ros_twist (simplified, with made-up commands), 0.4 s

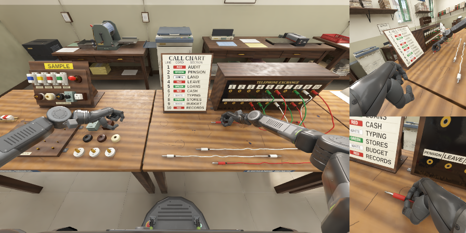R 592 -317 -3, 0 50 -86, 100 1 0, 0, tips 18 36 106, 19 54 108, 6 43 74, -10 40 66, -21 39 60. L 457 274 154, 1 -52 -85, -77 54 -34, 7, tips 18 -31 106, 18 -63 108, 6 -43 74, -10 -40 66, -22 -39 59. Base. Head 0 46. Camera 83 1 612, 68 0 -73, 0 -100 0

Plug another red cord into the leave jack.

right_twist: {linear: {x: 0.000, y: 0.000, z: 0.006}, angular: {x: 0.00, y: 0.00, z: 0.00}}
right_gripper: {position: 0.000}
right_thumb: {thumb_x: 0.002, thumb_y: 0.020, thumb_z: -0.007}
right_index: {index_x: 0.003, index_y: -0.017, index_z: -0.009}
right_middle: {middle_x: 0.000, middle_y: 0.000, middle_z: -0.014}
right_ring: {ring_x: 0.000, ring_y: -0.001, ring_z: -0.011}
right_little: {little_x: 0.003, little_y: 0.003, little_z: -0.010}
left_twist: {linear: {x: 0.001, y: 0.000, z: 0.000}, angular: {x: 0.00, y: 0.00, z: 0.00}}
left_gripper: {position: 0.007}
left_thumb: {thumb_x: 0.000, thumb_y: 0.000, thumb_z: 0.000}
left_index: {index_x: 0.000, index_y: 0.000, index_z: 0.000}
left_middle: {middle_x: 0.000, middle_y: 0.000, middle_z: 0.000}
left_ring: {ring_x: 0.000, ring_y: 0.000, ring_z: 0.000}
left_little: {little_x: 0.000, little_y: 0.000, little_z: 0.000}
cmd_vel: {linear: {x: 0.000, y: 0.000}, angular: {z: 0.000}}
head: {pan: 0.00, tilt: 0.00}
